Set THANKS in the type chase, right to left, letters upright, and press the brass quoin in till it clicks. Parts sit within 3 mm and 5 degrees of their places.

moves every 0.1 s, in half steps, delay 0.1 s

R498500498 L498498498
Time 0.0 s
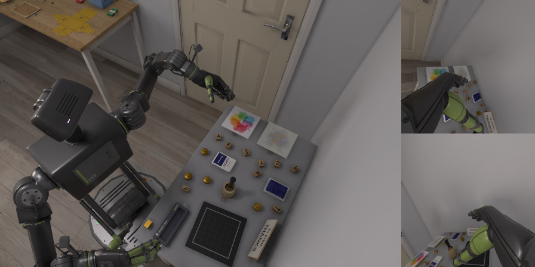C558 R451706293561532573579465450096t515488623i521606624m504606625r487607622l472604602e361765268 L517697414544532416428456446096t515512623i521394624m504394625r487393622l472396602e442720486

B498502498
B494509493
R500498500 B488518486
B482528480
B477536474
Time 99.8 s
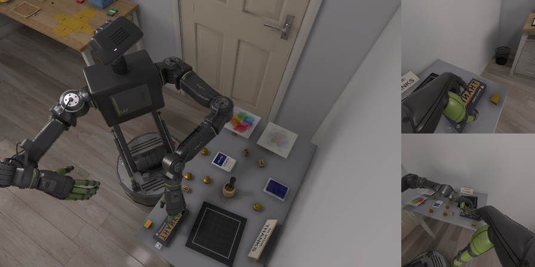C558 R397706339532580551585500447096t515488623i521606624m504606625r487607622l472604602e326727357 L458760322464593490467498594033t515487624i516420625m506456574r490459566l478461559e517710411

L480498496498538498500
L480498496498538498500
L480498496498538498500
L478498495498536498500
L478500495498536498500
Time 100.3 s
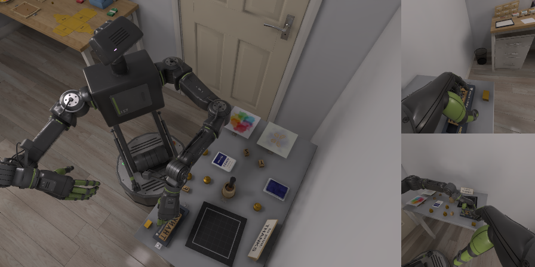C558 R397706339532580551585500447096t515488623i521606624m504606625r487607622l472604602e326727357 L453760321465594502503499600033t515487624i516420625m506456574r490459566l478461559e514713409

L480502496498538498500
L480502496498538498500
L478502497499538496500
L478502497499538496500
L478508495497536497500
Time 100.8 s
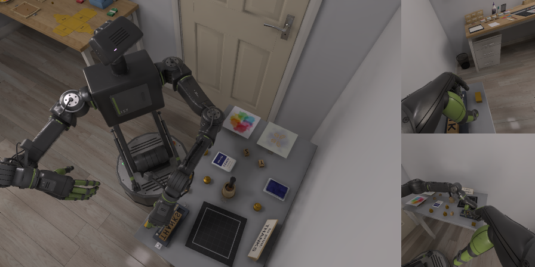C558 R397706339532580551585500447096t515488623i521606624m504606625r487607622l472604602e326727357 L447760320470594513537499593033t515487624i516420625m506456574r490459566l478461559e506718404

L480510496496534499500
L486514499498522500500
L492516500498510500500
L498512502498504498500e491498496
L499506504
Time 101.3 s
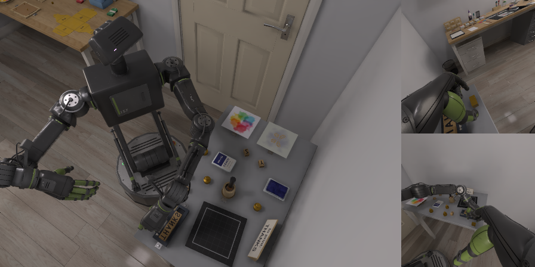C558 R397706339532580551585500447096t515488623i521606624m504606625r487607622l472604602e326727357 L442764318474595518558500581033t515487624i516420625m506456574r490459566l478461559e497722399

L502500502500500500500
L502498502
hold
hold
hold
L498508500t500495500i499505500
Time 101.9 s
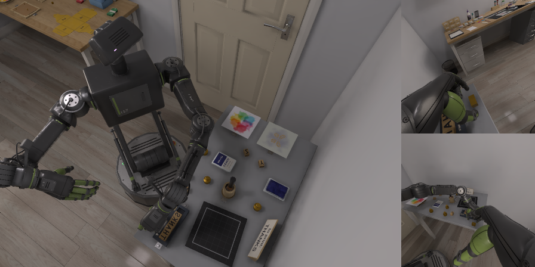C558 R397706339532580551585500447096t515488623i521606624m504606625r487607622l472604602e326727357 L442765318475595518559500581033t515487624i516420625m506456574r490459566l478461559e497721399

L495518495
L495526493t500495500
L497528495500498500500t500496500i500504500
L496524499t500496500i500504500
L500518502t500496500i500504500
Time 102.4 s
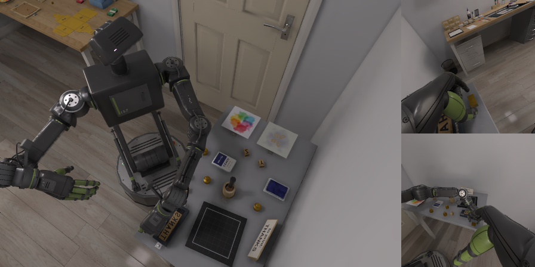C558 R397706339532580551585500447096t515488623i521606624m504606625r487607622l472604602e326727357 L441771317475595518559500581025t515481625i515425625m506456574r490459566l478461559e494724398

L502512502t500496500i500504500
L502506502t500495500i500504500
Lt500495500i500504500
Lt500495500i500504500
Lt500498500i500504500
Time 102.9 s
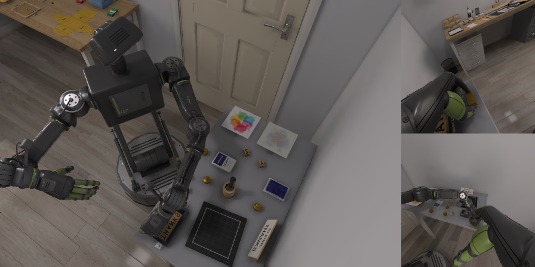C558 R397706339532580551585500447096t515488623i521606624m504606625r487607622l472604602e326727357 L441774317475595518558500581016t515475625i515431625m506456574r490459566l478461559e493726398

Lt500501500i500502500
Lt500495499i500504499
Lt501490497i501508498m500500497r500500498l501499498
Lt501486496i501511497r500500497
Lm500500497l501499497
L499494504t501488497i502512497m500500497r500500497
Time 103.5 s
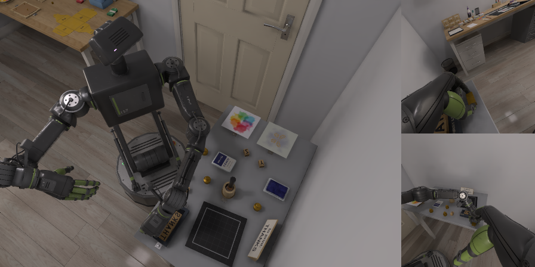C558 R397706339532580551585500447096t515488623i521606624m504606625r487607622l472604602e326727357 L441774317475595518558500581012t515472624i515433625m506456571r490459564l479460557e493726398

L502482502m500500497r500500497l500500498
L503466503500496500500m500500497l500500498
L507458506498486502500m500500497r500500497l500500498
L510458508498476502500
L516464512497468503500m500500497r499499497l500499498
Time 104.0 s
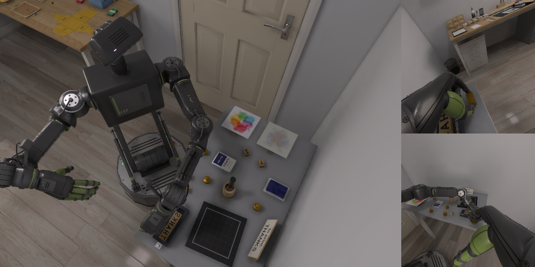C558 R397706339532580551585500447096t515488623i521606624m504606625r487607622l472604602e326727357 L441768317473595516552501585012t515472624i516433625m506456567r491459560l479460554e496724399

L520470512497466503500e550472525
L523478515497464503500m500500497l500499498e548464525
L523480515497464503500m500499498r500499498l500499498e542466525
L525484518497464503500e538474522
L527484516495464503500
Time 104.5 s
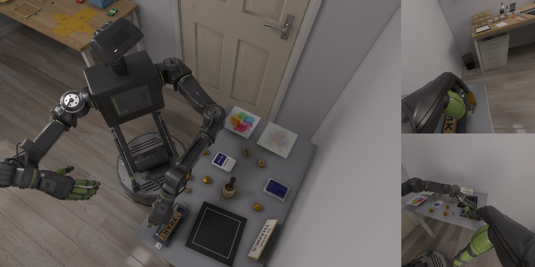C558 R397706339532580551585500447096t515488623i521606624m504606625r487607622l472604602e327728357 L447762319468595503522504597013t515472624i515433625m506456563r490458557l478458551e509716405

L527490518498464502500
L527494518498464502500
L527494518496464501500
L529496518498464502500
L527494516498464502500e514490513
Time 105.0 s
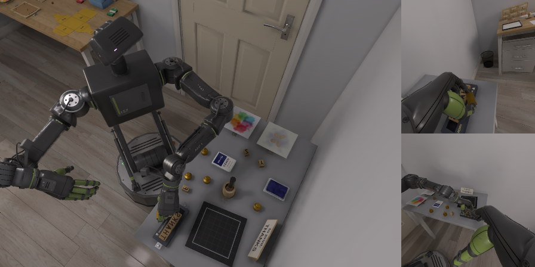C558 R397706339532580551585500447096t515488623i521606624m504606625r487607622l472604602e326727357 L454760323469594489489508599013t515472624i515433625m506455563r490458556l478458551e517710411

L527496516496464501500e509494508
L527498518496464501500e505496505
L527500518498464502500
L527496516496464499500
L527496516496464499500
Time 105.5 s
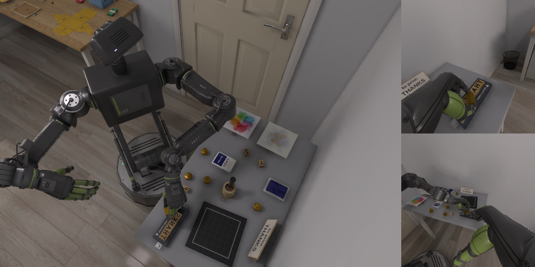C558 R397706339532580551585500447096t515488623i521606624m504606625r487607622l472604602e326727357 L462760326474593476456511589013t515472624i515433625m506455563r490458556l478458551e520709414

L525500518496464499500
L525502516496464499500
L525504516496464499500
L525504516498464498500e484498486
L525510516498466498500
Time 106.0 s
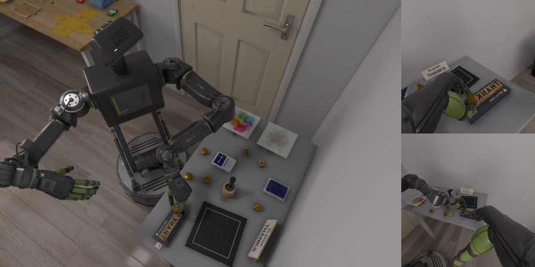C558 R397706339532580551585500447096t515488623i521606624m504606625r487607622l472604602e327727357 L470761330485592465429515569013t515472624i515433625m506455563r490458556l478458551e519711413

L523514515498470498500
L518518512498482498500
L511516506498492500500
L505512503500496500500
L502506502
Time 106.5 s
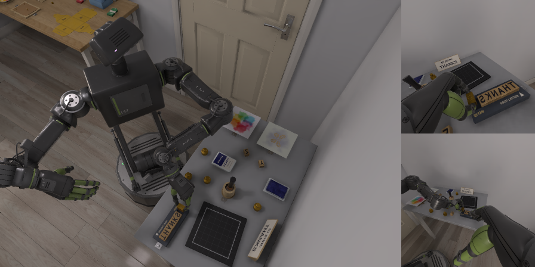C558 R397706339532580551585500447096t515488623i521606624m504606625r487607622l472604602e327728357 L474765332493592462418517554013t515472624i515433625m506455563r490458556l478458551e517713411

hold
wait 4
L500498502
L496500499500498498500
L493504496503496497500
L493504494t502489498r500499500
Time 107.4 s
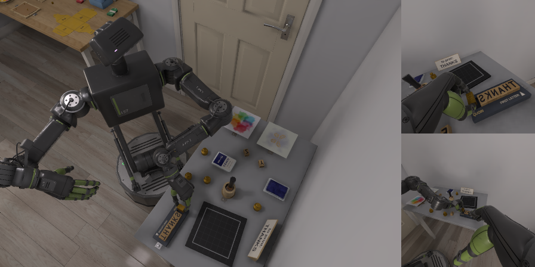C558 R397706339532580551585500447096t515488623i521606624m504606625r487607622l472604602e327728357 L474766331495592462417517553013t515472624i515433625m506455563r490458556l478458551e516714410

L497506495
L498506498500498500500
L500506500
L500506502
L500506502
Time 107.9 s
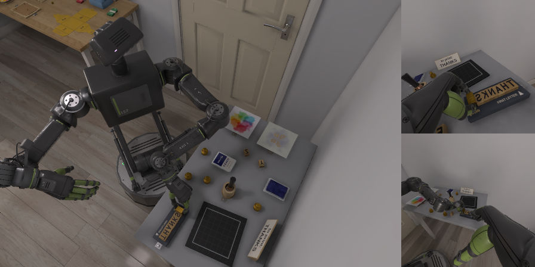C558 R397706339532580551585500447096t515488623i521606624m504606625r487607622l472604602e327728357 L473768330496593463416517552013t515472624i516433625m506455563r490457556l478458551e513715408

L497504503
L495502505
L497500505501500504500
L502498502508500512500
L504500501513502517500e510498508
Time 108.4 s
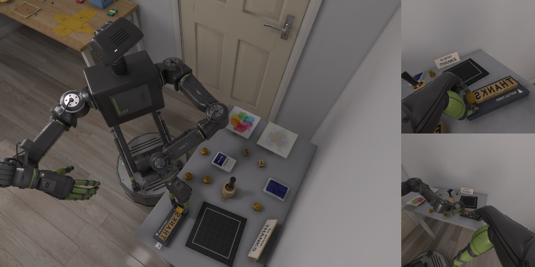C558 R397706339532580551585500447096t515488623i521606624m504606625r487607622l472604602e327728357 L472770330495593463416516552013t515472624i515433625m506455563r490457556l478458551e513716408

L506500499512502519500
L506500499509500516500
L506502501504500509500
L503500503
hold
